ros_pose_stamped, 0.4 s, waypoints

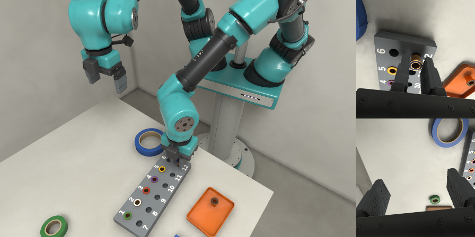R 637 -234 244, 0 0 -100, 0 100 0, 94. L 664 23 60, 0 0 -100, 2 100 0, 21. Camera 1031 216 632, -64 -34 -69, -47 88 0
right_pose: {position: {x: 0.6367, y: -0.2341, z: 0.2444}, orientation: {x: 0.000, y: -1.000, z: 0.000, w: 0.000}}
right_gripper: {position: 0.0940}
left_pose: {position: {x: 0.6638, y: 0.0228, z: 0.0602}, orientation: {x: -0.012, y: -1.000, z: 0.001, w: 0.001}}
left_gripper: {position: 0.0209}

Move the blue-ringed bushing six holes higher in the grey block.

right_pose: {position: {x: 0.6368, y: -0.2340, z: 0.2444}, orientation: {x: 0.000, y: -1.000, z: 0.000, w: 0.000}}
left_pose: {position: {x: 0.6638, y: 0.0229, z: 0.0559}, orientation: {x: -0.012, y: -1.000, z: 0.000, w: 0.000}}
left_gripper: {position: 0.0000}
